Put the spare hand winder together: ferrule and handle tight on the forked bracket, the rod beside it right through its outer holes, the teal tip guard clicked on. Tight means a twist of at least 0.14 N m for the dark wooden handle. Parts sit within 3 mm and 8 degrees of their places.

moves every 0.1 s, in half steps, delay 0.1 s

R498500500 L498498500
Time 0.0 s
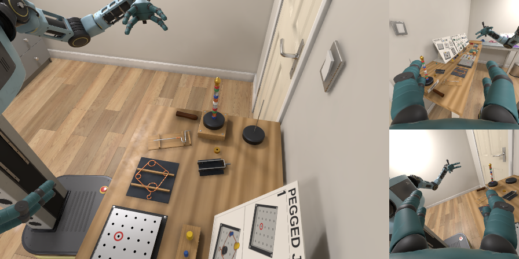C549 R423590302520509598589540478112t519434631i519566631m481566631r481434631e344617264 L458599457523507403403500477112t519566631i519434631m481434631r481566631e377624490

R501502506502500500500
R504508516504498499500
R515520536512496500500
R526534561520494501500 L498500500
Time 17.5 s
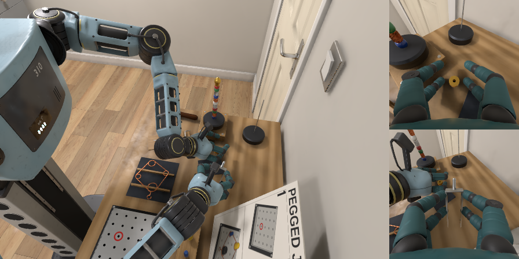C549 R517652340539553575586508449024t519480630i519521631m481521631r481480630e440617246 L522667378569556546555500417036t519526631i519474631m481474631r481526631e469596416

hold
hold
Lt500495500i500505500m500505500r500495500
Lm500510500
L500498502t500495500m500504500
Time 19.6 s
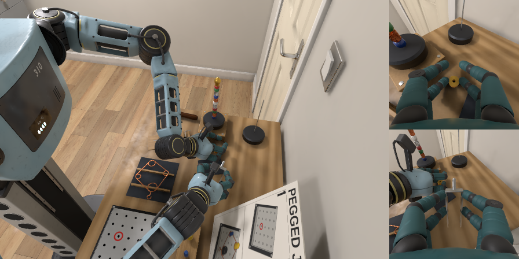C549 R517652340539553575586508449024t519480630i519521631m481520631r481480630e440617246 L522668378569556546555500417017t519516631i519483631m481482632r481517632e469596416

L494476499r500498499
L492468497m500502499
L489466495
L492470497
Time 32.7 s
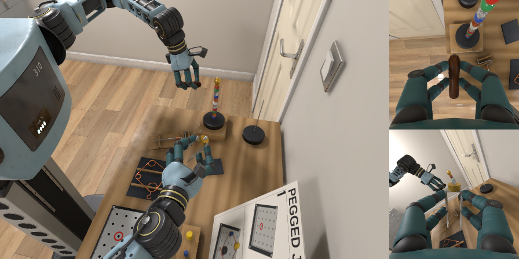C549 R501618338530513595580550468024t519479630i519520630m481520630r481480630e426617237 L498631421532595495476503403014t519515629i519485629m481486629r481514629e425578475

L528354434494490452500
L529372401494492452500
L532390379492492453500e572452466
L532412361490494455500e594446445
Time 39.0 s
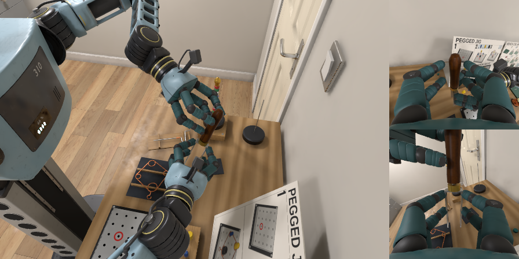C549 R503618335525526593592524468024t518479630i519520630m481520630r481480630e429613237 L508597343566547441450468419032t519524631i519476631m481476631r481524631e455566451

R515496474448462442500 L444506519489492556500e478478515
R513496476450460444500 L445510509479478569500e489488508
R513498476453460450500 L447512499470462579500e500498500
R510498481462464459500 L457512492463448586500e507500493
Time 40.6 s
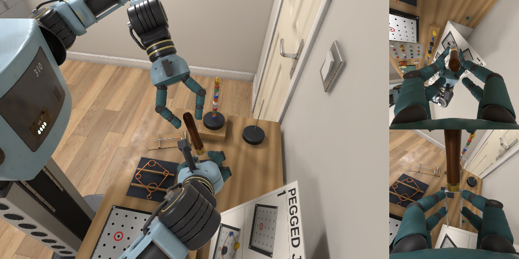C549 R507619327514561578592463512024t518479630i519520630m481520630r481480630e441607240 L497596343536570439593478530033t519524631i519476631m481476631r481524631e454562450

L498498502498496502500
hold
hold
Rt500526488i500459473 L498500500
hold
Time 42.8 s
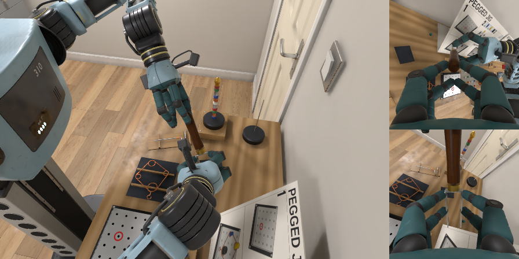C549 R507619327515561578592463512024t518479630i519520630m481520630r481480630e441607240 L492601347536570439475444421016t519516631i519483631m481494627r481508627e452564454

L511506519553598414500t500495499i500508497m500497501r500503501
L512504517552598417500t500496499i500507498m500496501r500504501
L516500514552600417500t500497499i500505499m500495502r500505502
L517498510551600415500i500504499m500495502r500505502e498500500
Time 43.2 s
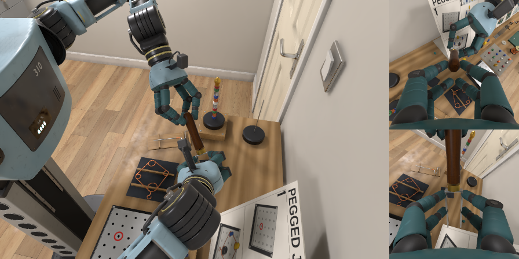C549 R507619327515561578592463512024t518479630i519520630m481520630r481480630e441607240 L495603349536570439418493443017t519516631i519483631m481491628r481511628e451565456

L519494508551598415500t499498499i500503499r500504501
L519492504551598415500m500497501r500503501
L516488500553598414500
L516486498553598414500t500495499i500508498m500503499r500497499
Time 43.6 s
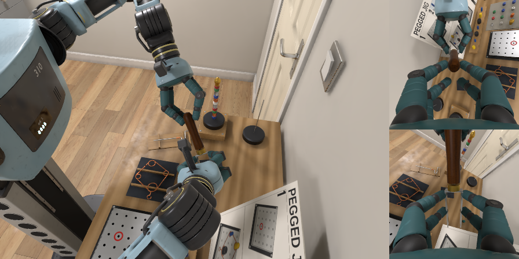C549 R507619327515561578592463512024t518479630i519520630m481520630r481480630e441607240 L498602350536570439412547502018t518517631i519482631m481487630r481515630e450565456

L513484494553598414500t500493498i500512496m500508497r500492497
L511484491548594419500t500492498i500513496r500492497e510494487
L505488491535568443500t500494497i500510496m500504498r500496498
L501494496518536467500t500495498i500507497m500498500r500502500
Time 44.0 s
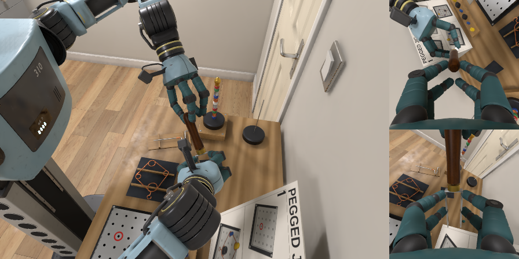C549 R507619327515561578592463512024t518479630i519520630m481520630r481480630e441607240 L501600349536570439459571558017t518516631i519483631m481493628r481509628e452565454

Lt500497499i500506498m500495502r500505502
Li500505498
Lt500494499i500510497m500501500r500499500
L498498500500500500500t500493498i500511496m500504498r500496498
Lt500492498i500512496m500505498r500495498
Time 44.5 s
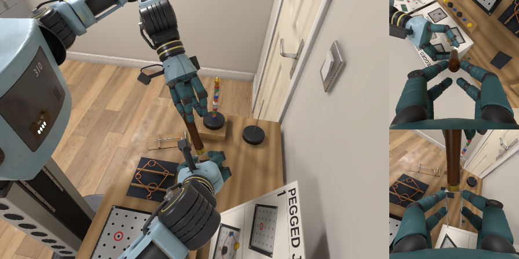C549 R507619327515561578592463512024t518479630i519520630m481520630r481480630e441607240 L501599349536570439472571564017t519516631i519483631m481490629r481512629e452564454

Lt500494498i500509497m500501500r500499500
Lt500497500i500505499
L496500503498496502500t500501500i500501500m500498501r500502501
L496500503497494506500t500502500i500498500m500496501r500504501
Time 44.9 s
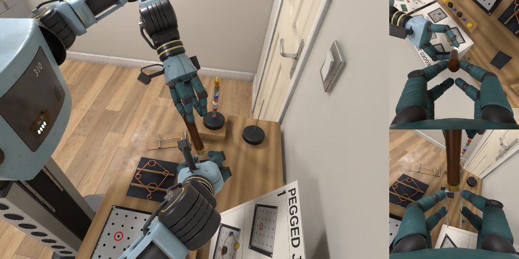C549 R507619327515561578592463512024t518479630i519520630m481520630r481480630e441607240 L501599349536570439472571564018t519516631i519482631m481492628r481510628e452564454

L496500503495490509500t500504499i500496499m500494500r500506500
L495504505485472524500t500505500i500494500m500491501r500507501
L491508507470442548500t500504500i500496500m500491502r500507502
L487512510457418570500i500499500m500492502r500506502
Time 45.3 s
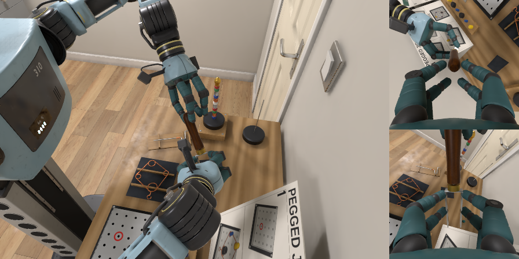C549 R507619327514561578592463512024t518479630i519520630m481520630r481480630e441607240 L500600349536570439453570553028t519522631i519477631m481484629r481516629e452565454

L483514508448404583500r500505501
L478514505445398588500m500496501e493500507
L476510501445396590500r500502501
L475508497445396590500
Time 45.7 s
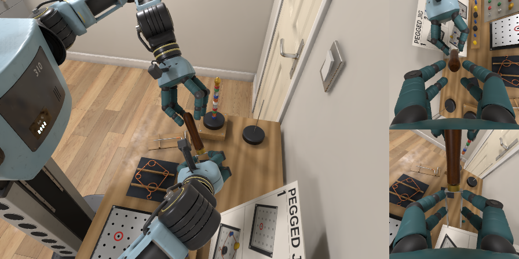C549 R507619327514561578592463512024t518479630i519520630m481520630r481480630e441607240 L498602350536570439412547502029t519522631i519478631m481479631r481521630e451565456

L475504493445398590500
L476502489445398588500r500501500
L478498487445396588500e505496493
L482494484445396590500e507490489
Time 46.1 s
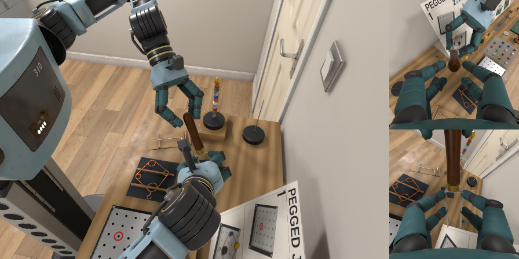C549 R507619327514561578592463512024t518479630i519520630m481520630r481480630e441607240 L494603349536570439425483436029t519522631i519478631m481478631r481522631e451565456

L484490482445396590500
L487486481445398590500
L494484483445398588500
L498484484445398588500
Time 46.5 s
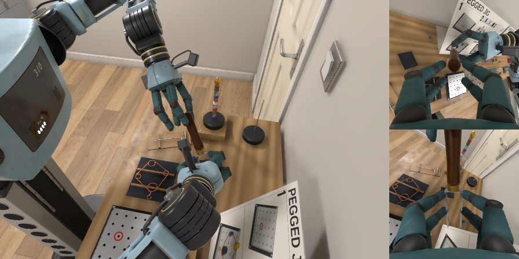C549 R507619327514561578592463512024t518479630i519520630m481520630r481480630e441607240 L492601346536570439492437423029t519522631i519478631m481478631r481522631e452564453

L504484485445396590500e512492482
L506482487445396590500e510490485
L511482491447396590500e508490487
L513484494447398588500e507496491
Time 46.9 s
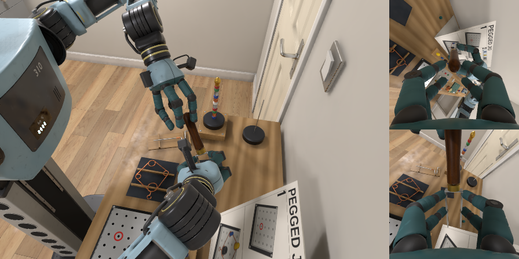C549 R507619327514561578592463512024t518479630i519520630m481520630r481480630e441607240 L493598343536570439565434463029t519522631i519478631m481478631r481522631e454562451

L518486498445398588500e505496491
Ri499459474m499459473r499541474 L518488502445396588500e505500493
L519492506445396588500e504504497
L517494510445396588500e502506500
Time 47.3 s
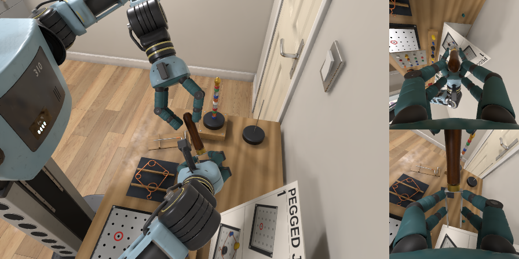C549 R507619327515561578592463512024t518479630i519520630m481520630r481480630e441607240 L497596343536570439593477528029t519522631i519478631m481478631r481522631e455562450

L518498514445396588500e499504504
L516502516445398590500e497504506
L513506519445398590500
L508506515455416572500
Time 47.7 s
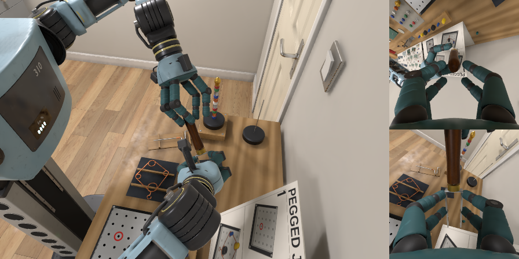C549 R507619327514561578592463512024t518479630i519520630m481520630r481480630e441607240 L500596345536570439564529571029t519522631i519478631m481478631r481522631e454562451

L504504512472446546500
hold
hold
hold
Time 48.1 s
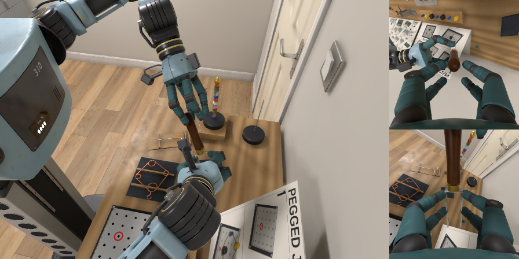C549 R507619327514561578592463512024t518479630i519520630m481520630r481480630e441607240 L501597347536570439529554579029t519522631i519478631m481478631r481522631e454563452

hold
Lt500495500i500504500m500505500r500495500
L498500500500500498500
L498498498503506494500t500495500i500504500m500505500r500495500
L496498497508516485500t500499500i500501500m500502500r500498500
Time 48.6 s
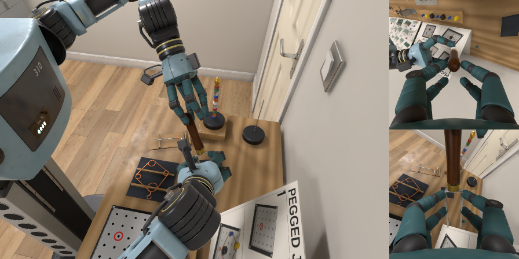C549 R507619327514561578592463512024t518479630i519520630m481520630r481480630e441607240 L501597347536570439529554579021t519518631i519481631m481482631r481519631e454563452

L493494493523542463500t500493497i500510497m500511496r500489496
L488492487536570439500t500486494i500521492m500520491r500480491
L484492484548590421500t500483492i500525488m500524488r500476488
L480494485551598415500t500486494i500522490m500514493r500486493
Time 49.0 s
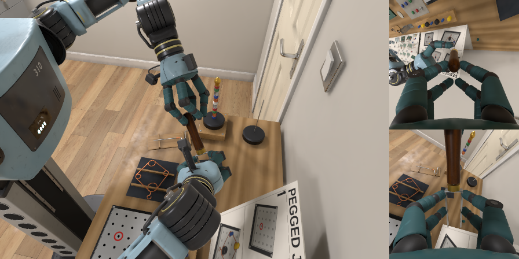C549 R507619327514561578592463512024t518479630i519520630m481520630r481480630e441607240 L500596345536570439560532573016t519516630i519483630m481494627r481506627e454563451

L478498489553600412500t500487495i500520491m500509496r500491496e501492494
L477500491555602412500t500489496i500518493m500507497r500493497
L475504495555602412500t500490497i500516494m500506498r500494498
L476508499555602412500i500515494m500505498r500495498
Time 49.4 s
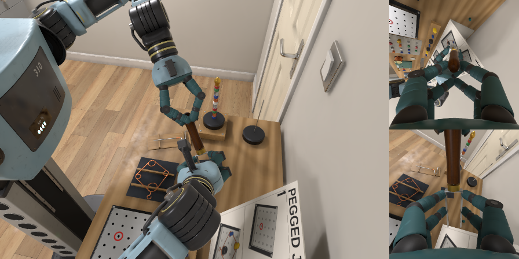C549 R507619327515561578592463512024t518479630i519520630m481520630r481480630e441607240 L496596343537570439593467518016t519516630i519483630m481494627r481506627e455562450

L476510503553602412500t500491498i500514495m500504499r500496499
L481512507553600412500t500492498i500512496m500502499r500498499e493502509
L483514510553600412500t500494498i500509497m500499500r500501500e491500509
L485516512555600412500t499496499i500507498m500497501r500503501
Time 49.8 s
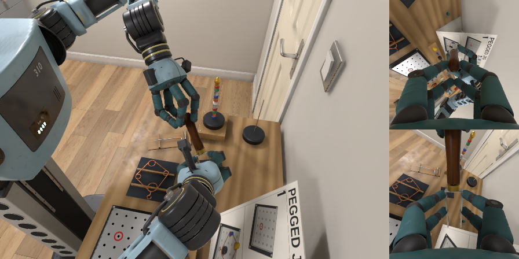C549 R507619327515561578592463512024t518479630i519520630m481520630r481480630e441607240 L494598343536570439564433462017t519516631i519483631m481494628r481507628e454563451

L490516515555602412500t499497499i500505498m500496501r500504501
L494516517555602412500t500498499i500504499m500495502r500505502
L499514520555602412500i500503499r500505502
L503512520555602412500i500504499r500502501e490502513
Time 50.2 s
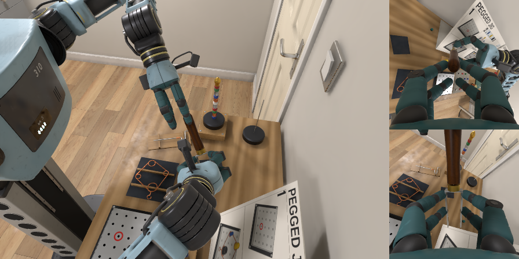C549 R507619327515561578592463512024t518479630i519520630m481520630r481480630e441607240 L492601346537570439492437423018t519516631i519482631m481489629r481511629e452563453

L507510519555602412500t500495498i500508497m500503499r500497499
L510506517553602412500t500493498i500511496m500506498r500493498
L514504516553602412500t499492498i500512496m500507497r500493497
L518500514553602412500
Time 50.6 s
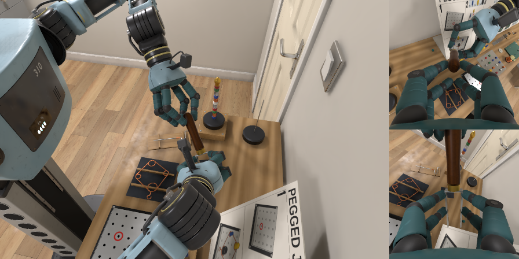C549 R507619327515561578592463512024t518479630i519520630m481520630r481480630e441607240 L494603349536570439425483436017t519516631i519483631m481492629r481509628e451564455

L520496512555602412500t500494499i500510497m500501500r500499500
L521492507555602412500t500496499i500507498m500498501r500502501e502496498
L519490504555602410500t500497499i500506499m500496502r500504502e503494494
L518486498553602410500t500497499i500504499m500495502r500505502e505494493
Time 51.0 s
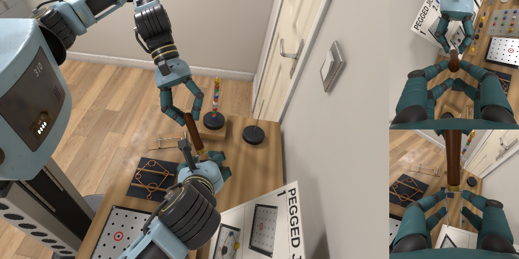C549 R507619327515561578592463512024t518479630i519520630m481520630r481480630e441607240 L498602350536570439409540492017t519516631i519483631m481492628r481508628e451565456

L515484494553602410500t500498500i500503499r500505502
L511484492552596417500m500496501r500504501
R496500501500498500500 L507488493537568441500t500498499i500502499
L501494496520536467500t500498499r500502500
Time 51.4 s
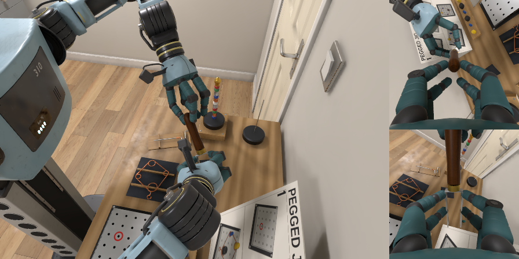C549 R507619327515561578592463512024t518479630i519520630m481520630r481480630e441607240 L500600349536570439451570552018t519517632i519482631m481488630r481513630e452564454

Lm500498500
hold
Lt500496499i500505499m500502500r500498500
L498498502t500495498i500508497m500505498r500495498
L498498502500500500500t500494498i500509497m500507498r500494498
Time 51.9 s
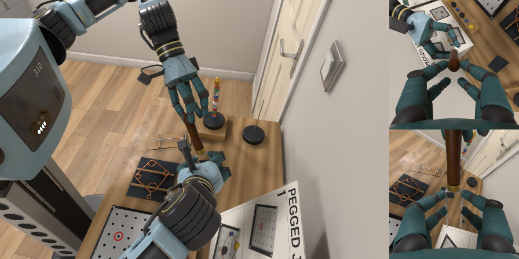C549 R507619327514561578592463512024t518479630i519520630m481520630r481480630e441607240 L501600349537570439463571560019t519517631i519482631m481486630r481514630e452564454

Li500507498m500504499r500497499
R498498500 Lt500496499i500506498m500501500
Lt500498499i500503499m500499500r500501500
L496500501498498502500t500500499i500501500
L496500501497494504500t500502500i500498500m500497500r500503500
